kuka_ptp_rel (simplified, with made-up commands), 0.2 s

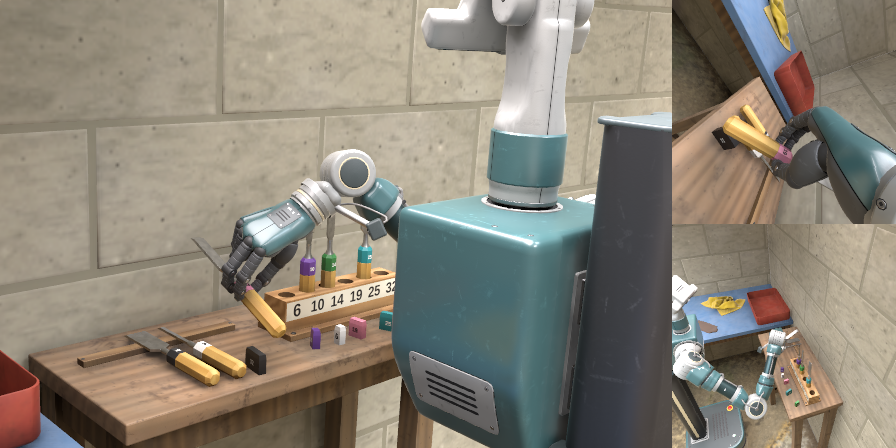R joints 49 31 -30 113 79 -82 -49, 513 -10 109, 42 20 -89, -15 98 15, 19, tips 15 31 123, 23 65 125, 6 65 124, -10 42 56, -22 42 51. Torso joints 554. Base. Camera -448 724 502, 71 -67 -24, -68 -74 5

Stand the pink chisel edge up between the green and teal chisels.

PTP_REL {A1 -6.98, A2 8.22, A3 8.73, A4 6.68, A5 4.13, A6 4.54, A7 -9.45}
GRIP(4.3)
